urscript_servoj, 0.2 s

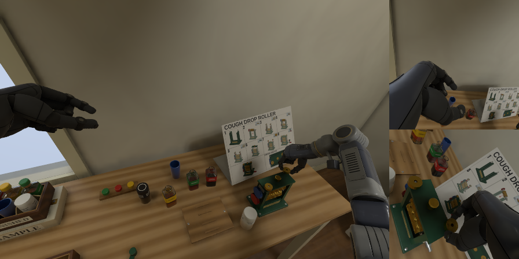R joints 41 58 -32 47 63 -91 -75, 586 -350 184, 0 0 -100, 49 87 0, 10, tips 15 30 124, 16 66 125, 7 45 63, -10 43 56, -22 42 51. L joints 70 83 -20 128 90 -98 100, 378 204 572, 41 -71 -57, -87 -50 0, 19, tips 15 -23 124, 15 -70 126, 6 -44 74, -10 -40 66, -21 -39 59. Torso joints 721. Base. Camera 120 3 754, 78 3 -63, 4 -100 0
servoj([0.7091, 1.0061, -0.5552, 0.8215, 1.1003, -1.5801, -1.3143]) # right
rq_move(228) # right
set_thumb([0.015, 0.030, 0.124]) # right
set_index([0.016, 0.066, 0.125]) # right
set_middle([0.007, 0.045, 0.063]) # right
set_ring([-0.010, 0.043, 0.056]) # right
set_little([-0.022, 0.042, 0.051]) # right
servoj([1.2284, 1.4529, -0.3525, 2.2330, 1.5730, -1.7176, 1.7415]) # left
rq_move(204) # left
set_thumb([0.015, -0.023, 0.124]) # left
set_index([0.015, -0.070, 0.126]) # left
set_middle([0.006, -0.044, 0.074]) # left
set_ring([-0.010, -0.040, 0.066]) # left
set_little([-0.021, -0.039, 0.059]) # left
set_torso([0.721])
set_base([0.000, 0.000, 0.0000])

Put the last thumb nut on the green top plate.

servoj([0.7071, 1.0029, -0.5550, 0.8136, 1.0985, -1.5736, -1.3218]) # right
rq_move(255) # right
set_thumb([0.017, 0.049, 0.118]) # right
set_index([0.018, 0.047, 0.119]) # right
set_ring([-0.010, 0.042, 0.056]) # right
set_little([-0.022, 0.042, 0.050]) # right
rq_move(206) # left
set_thumb([0.015, -0.023, 0.125]) # left
set_middle([0.006, -0.043, 0.074]) # left
set_ring([-0.010, -0.040, 0.065]) # left
set_little([-0.021, -0.040, 0.059]) # left
set_base([0.000, 0.000, -0.0002])
